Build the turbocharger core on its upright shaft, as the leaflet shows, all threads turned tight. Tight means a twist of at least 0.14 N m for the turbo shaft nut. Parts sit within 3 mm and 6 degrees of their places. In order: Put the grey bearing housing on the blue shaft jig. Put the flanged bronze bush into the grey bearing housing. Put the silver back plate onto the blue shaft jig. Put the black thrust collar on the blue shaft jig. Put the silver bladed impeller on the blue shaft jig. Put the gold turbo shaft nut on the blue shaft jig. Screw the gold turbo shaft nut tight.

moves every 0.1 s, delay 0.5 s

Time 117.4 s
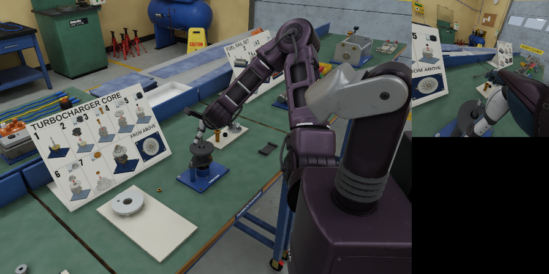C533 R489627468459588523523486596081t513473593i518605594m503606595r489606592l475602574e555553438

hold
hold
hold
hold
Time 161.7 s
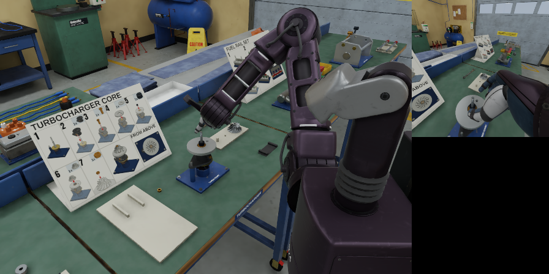C533 R491622462452580535554495584031t512510604i512569606m506536562r492534556l482533550e551547432

R522510548501501500500
R522512548
R521513548
R521516548500501500500
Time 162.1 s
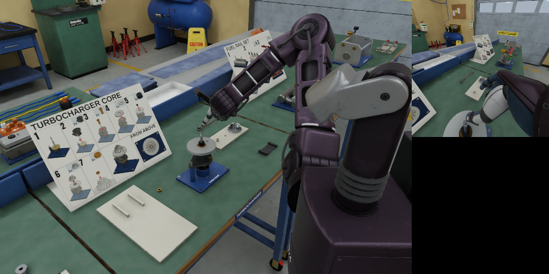C533 R499624479452581535554495584037t512506604i512574606m506536562r492534556l482533550e563554437

R521519547
R521522545500501501500
R520525543
R518530540501501500500
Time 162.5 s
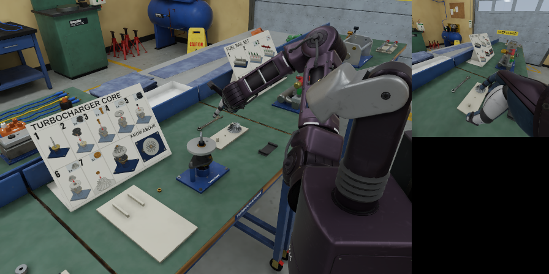C533 R509629500452580536554495584037t512505604i512574606m506536562r492534556l482533550e569561442

R516534537501502500500
R514537532
R511536526
R507528516
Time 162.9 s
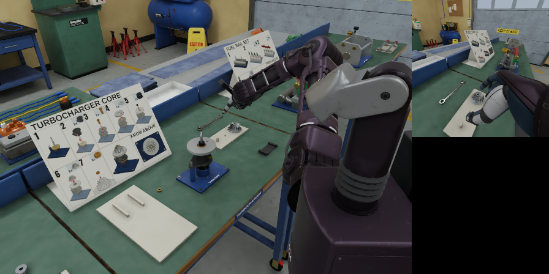C533 R518638521452580535555497583037t512505604i512574606m506536562r492534556l482533550e568570447

R504520508
R501509503
R500503500
hold
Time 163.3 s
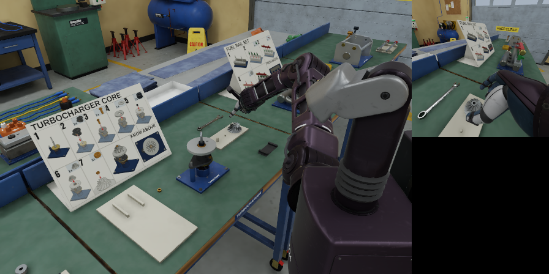C533 R524653536452580536556497583037t512505604i512574606m506536562r492534556l482533550e563583454

hold
hold
hold
hold
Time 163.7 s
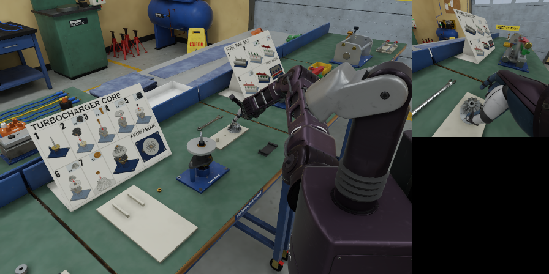C533 R526660540452580536556496582037t512505604i512574606m506536562r492534556l482533550e561588456

R497507503500501501500
R494515506
R494519506
R496518503
R498515501
R499511499
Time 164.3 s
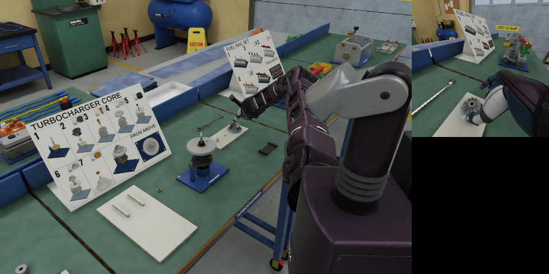C533 R526661540452580537557497582037t512505604i512574606m506536562r492534556l482533550e560590456

hold
R500501498
hold
hold
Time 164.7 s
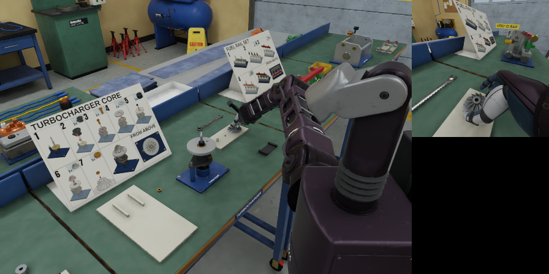C533 R524669543452580537557497582037t512505604i512574606m506536562r492534556l482533550e557597458

Rt500506500i500496500
hold
Ri500496500
Rt500504500i500496500
Rt500503500i500496500
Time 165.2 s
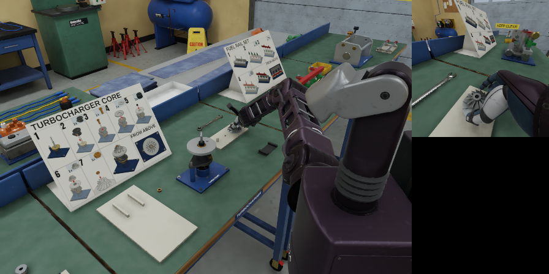C533 R524671543452580537557497582037t512505604i512574606m506536562r492534556l482533550e556598458

Rt500503500i500495500
Rt500504500i500495500
Rt500502500i500497500
Rt501508499i501492499m500500499r500500498l501500499
Rt501514498i501487498m500500497l501500498
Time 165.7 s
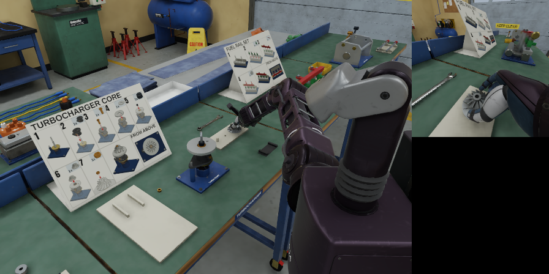C533 R524671543452580537557497582028t512512604i513568606m506536562r492534556l482533550e556598458

Rt501515497i501485497r500500497
Rt501516497i502484497m500500497l501500498
Rt501516497m500500497r500500498l501500498
Ri502484497r500500498
Rm500500497r500500498l500500498
R500498499
R500491499m500500498r500500498l500500498
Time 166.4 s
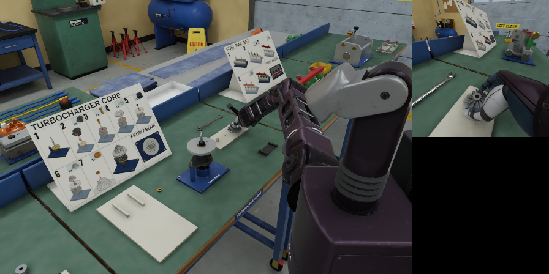C533 R524671543452580537557497582025t512514604i512565605m506537559r492534553l483533548e556598458

R500482498
R499473497500498500500m500501498r500500498l500501498
R499467496500496500500
R497458491500493500500
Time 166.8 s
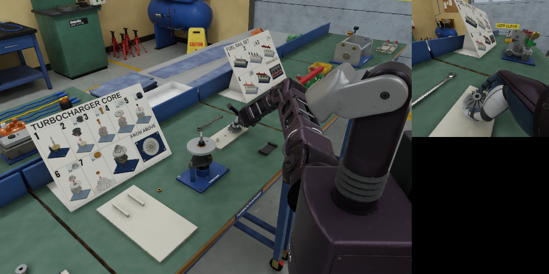C533 R524671543452580537557497582024t512514604i512565605m506537555r492534551l483533546e556598458

R493451484500490500500r499501499l500501499
R490450476500488500500
R487455469500488500500
R483460462500487500500
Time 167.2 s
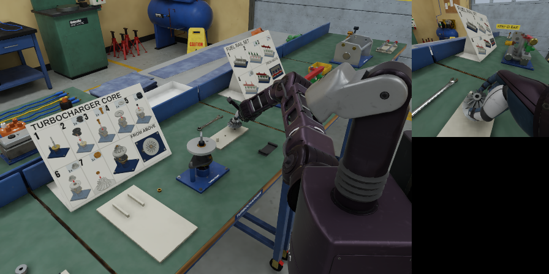C533 R524661542451580536555497583025t512514604i512565605m506537553r492534549l482533544e559591456

R480466458500487500500r500501499l500501500
R479472455499487500500
R478477452499488500500
R477482451499488500500
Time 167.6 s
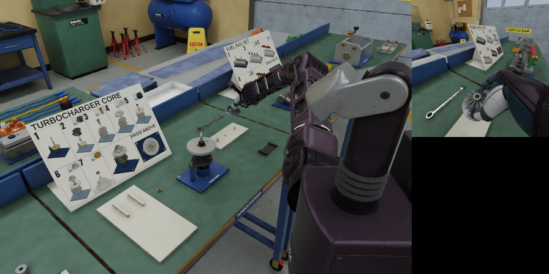C533 R520641533446580528542496591025t512514604i512565605m506538553r491534548l482534543e565573450

R476485449500488501500
R476489448500489501500
R476493448499490500500
R476497449499491500500
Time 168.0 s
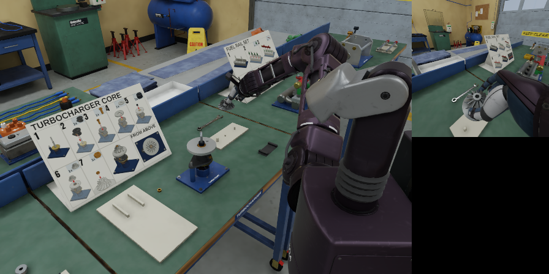C533 R511628515443580518525496597025t512514604i512565605m506538553r491535547l482535543e571561441

R475499449499491500500e507506501
R478501453499492500500
R481502460500494500500
R486502471500496500500
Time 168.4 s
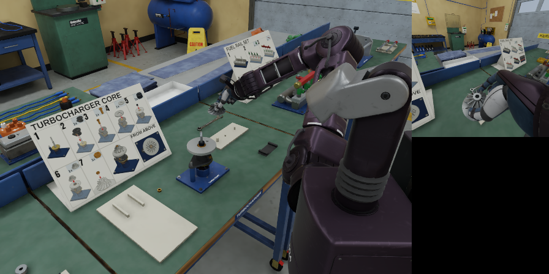C533 R501623493440580509510496599025t512514604i512565605m506538553r491535547l482535543e576557436

R491502482500497500500
R496501491
hold
hold
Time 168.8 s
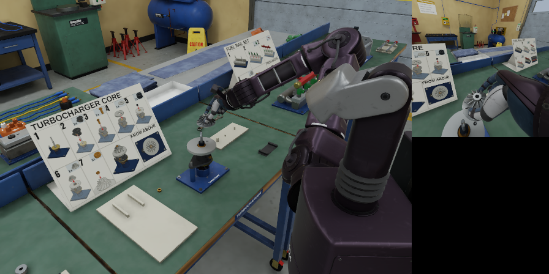C533 R492623473440580502499496600025t512514604i512565605m506538553r491535547l482535543e578559437

hold
R499500499
hold
hold
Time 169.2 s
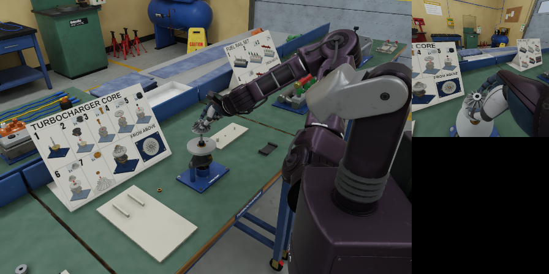C533 R490624469440580501496496600025t512514604i512565605m506538553r491535547l482535543e577560437

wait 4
R499500499
hold
hold
hold
R499504498
R498509498500500501500
R498511499
R499511499
R499514498
R499517499
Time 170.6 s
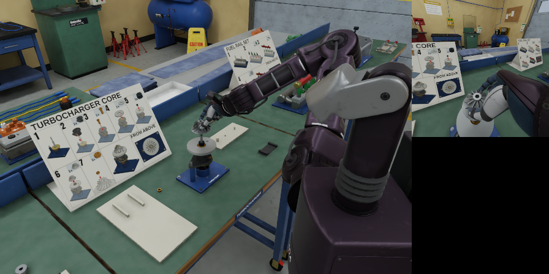C533 R490624469440580501496496600025t512514604i512565605m506538553r491535547l482535543e577561438

R499515499
R499512499
R499510498
R499508499
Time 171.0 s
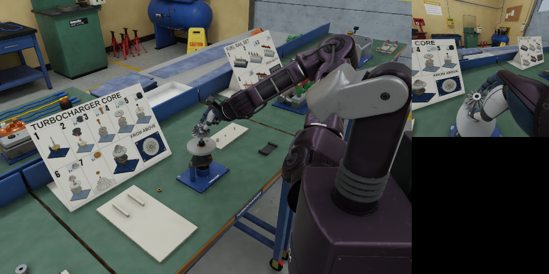C533 R490629469439579501496497600025t512514604i512565605m506538553r491535547l482535543e577565442

R499505499
hold
hold
hold
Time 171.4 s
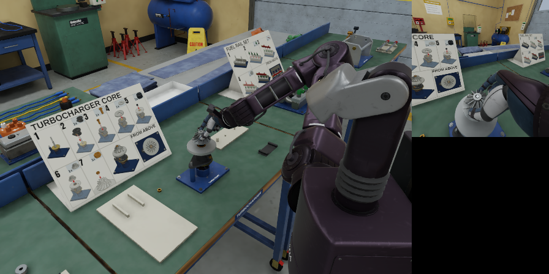C533 R490635469439579500496497600025t512514604i512565605m506538553r491535547l482535543e576570445

Rt500508499i501492499
Rt499500500i500500501
Rt500498500i500502500
Rt500496500i500504500
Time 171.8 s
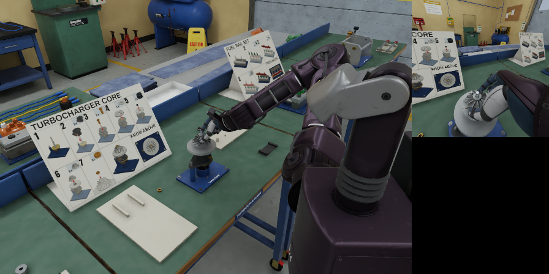C533 R490637469439579501496496600025t512514604i513565605m506538553r491535547l482535543e576571445

Rt500492500i500508499m500499502r500500501l500500501
Rt500492500m500500505r500498503l500498504
Rt500495500i500504500m500500505r500499505l500499503
Rm500500505l501498505
Rm499500504r500500502
Rm499499504r500500502
R499499499
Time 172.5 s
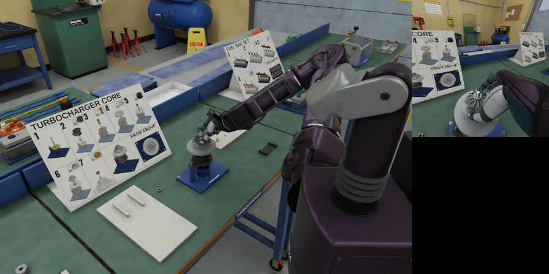C533 R490637469439579501496497600034t512508604i512571605m506537554r491535548l482535543e576571445

Rr500500502l500500501
R499496499r500500502l500500501
R500489499
R503480497
